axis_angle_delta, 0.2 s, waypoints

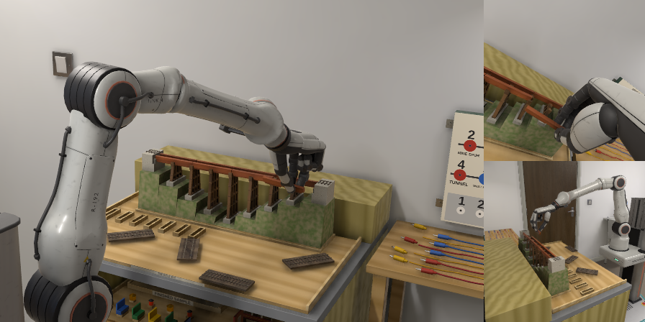R 732 -126 1050, 31 0 -95, 94 -15 30, 2, tips 21 54 176, 34 77 178, 10 78 178, -14 61 80, -31 60 72. Base. Camera -714 -717 1597, 85 43 -30, 46 -89 3

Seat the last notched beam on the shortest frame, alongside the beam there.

position: 1.9 -0.4 1.0; rotation: 0.04 -0.29 0.95 8.5; gripper: 0.0; thumb: 0.2 1.9 -0.6; index: -0.2 -1.0 -0.4; middle: -0.2 -0.9 -0.5; ring: 0.0 0.0 0.0; little: 0.1 0.0 0.0
base: 0.0 0.0 0.0
